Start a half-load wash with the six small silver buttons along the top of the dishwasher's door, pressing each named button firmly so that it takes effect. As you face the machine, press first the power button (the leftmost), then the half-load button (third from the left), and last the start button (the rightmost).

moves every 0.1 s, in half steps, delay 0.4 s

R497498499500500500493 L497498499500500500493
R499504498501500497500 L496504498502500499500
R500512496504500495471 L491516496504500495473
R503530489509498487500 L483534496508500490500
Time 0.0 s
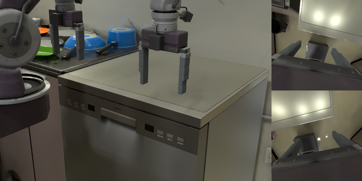C520 R517571457500600500579500439110e473468426 L442567521500600500579500439110e398468486

R505548485512498481474 L475554494514500484473
R508562483516498476500 L471570495518500479500
R511570484517496470473 L467580497520500476474
R513574483518496468500 L468584501521500477500
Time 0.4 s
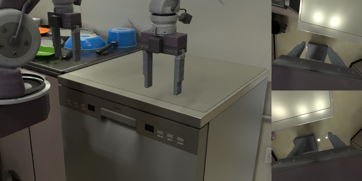C520 R517573457502600502579499439081e473468426 L441570521502600502579499439082e397468486

R514576484518496468480 L473584505521498477479
R515572486514498470500 L478580509521498477500
R516564488512498471492 L480574513522498479493
R514550491510498475500 L484556512518498484500
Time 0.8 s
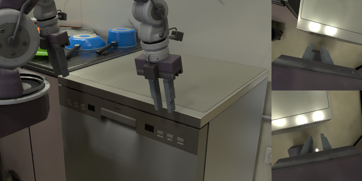C520 R520588453521597513580491441028e475468425 L435585520517598514579495439029e395467486

R508532495507498484500 L489536509512498490500
R504516495504498491500 L495518503
L496506500503500498500
hold
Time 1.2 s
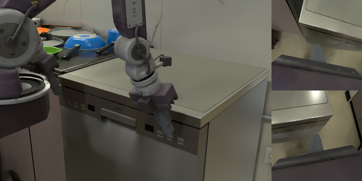C520 R523602451540589523578480441000e484478429 L430602522531591529579493439000e401476494

hold
hold
hold
hold
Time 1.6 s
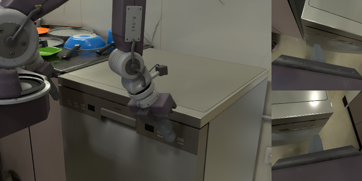C520 R524606450545586526577477441000e489484430 L429606523534588533579493439000e404482499

R497496499
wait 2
L500500500
L502510503502500499500
L505520508504498495500
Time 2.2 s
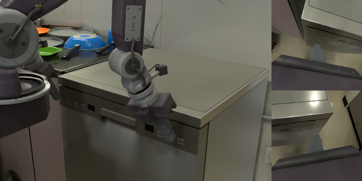C520 R524605450545586525577477441000e489484430 L429606523534588533579493439000e404482499

L510526515506498494500
L513526520507500493500
R497498499 L515522524507500493500
L518518524506500494500
L517510523
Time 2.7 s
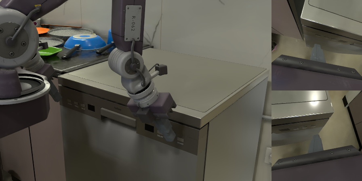C520 R524605450545586525577477441000e489483430 L430608524535587534579492439000e406485500

L516502521502500499500
L514498519
L512498516
L509498514
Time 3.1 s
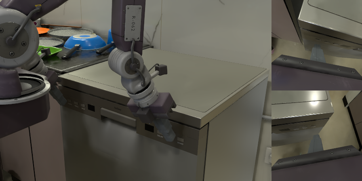C520 R524605450545586525577477441000e489483430 L434613529538584538579492439000e409492504

hold
hold
hold
L499498498
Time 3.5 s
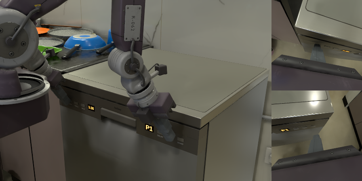C520 R524605450545586526577477441000e489483430 L436614532538584538579492439000e408493505

L490498485
L491498468500500496500
L501498457497500495500
L523498450495500492500
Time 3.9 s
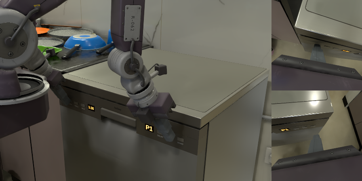C520 R524605450545586526577477441000e489484430 L436614532538585537579492439000e408493505

L542500450494500490500
L551500461493500488500
L551498475494500490500
L540498496
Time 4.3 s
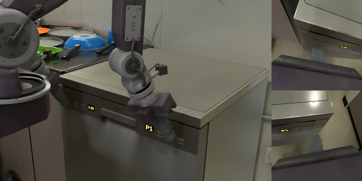C520 R524605450545586525577477441000e489483430 L436614527540584537579490439000e410493503

L529498512
L523498521
L516498521
L509496514
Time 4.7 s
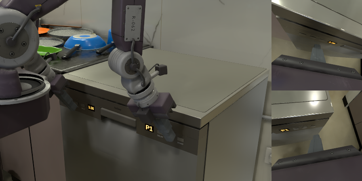C520 R524605450545586525577477441000e489483430 L446614519546582534578481440000e416494497

hold
hold
hold
R503510505501500497500 L497496499
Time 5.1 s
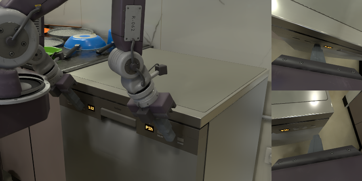C520 R524605450545586526577477441000e489483430 L450614521546583533578481440000e416494497

R506520510502500496500 L485496483502498496540
R511526517505498492500 L472490466497500502500
R513526520506498491500 L462482455492502510540
R516522521505498492500 L459468450487504517540
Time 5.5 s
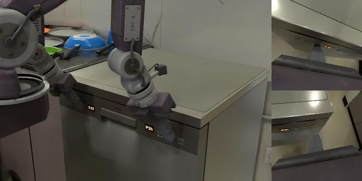C520 R524605450545586526577477441000e489484430 L450614521545583532578481440000e416494497

R517516523506498494500 L459458450485506521540
R515508524 L463452457484504524540
R514502522 L470454464484504524539
R514498519 L480462475486504518500
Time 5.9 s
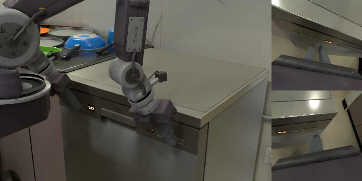C520 R526611453548583528577475441000e492491433 L446612515544585530578481440033e416491494

R512498516 L487472487491502513500
R507498512503500501500 L494484494495500508500
hold
hold
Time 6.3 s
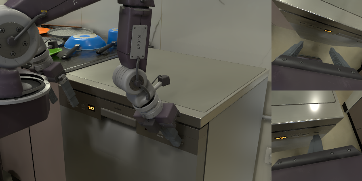C520 R530613458550581531577475441000e493495436 L439603506530593520579487440109e408477487

hold
hold
hold
L498500504
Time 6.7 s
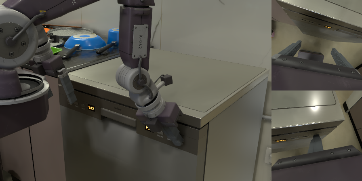C520 R531614459549582531577476441000e493495436 L437599504525596516579490439110e405473484

L499500506
hold
hold
hold
R496498498500498496500
